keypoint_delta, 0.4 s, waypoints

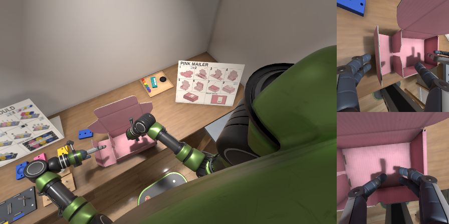R -176 815 306, -4 97 25, 91 -7 42, 24, tips 0 -21 145, 12 20 147, -12 20 146. L -388 774 201, 29 84 46, 86 -43 26, 95, tips 0 57 145, 12 -55 147, -12 -56 147. Base. Camera 914, 0 87 49, 100 0 0

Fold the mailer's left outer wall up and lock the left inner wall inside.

R481575500508503486508503486t500500500i500501500m500500500 L475563513535472484548509482t500500500i500501500m500500500 B500499500
